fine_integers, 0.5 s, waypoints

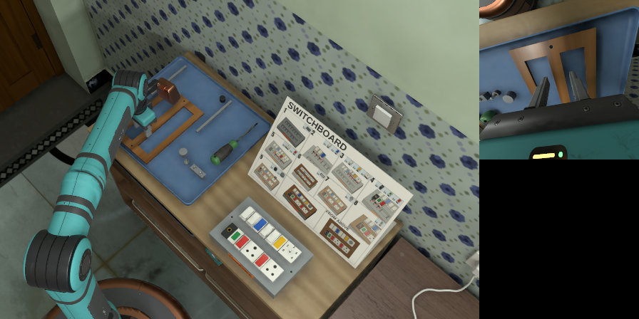R 587 263 47, 0 0 -100, 13 99 0, 40. Camera 33 -493 1500, 39 27 -88, 58 -82 0
58723,26318,4698,2121,31322,-34,3969

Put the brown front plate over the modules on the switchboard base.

58835,26252,2004,1987,31366,77,3969
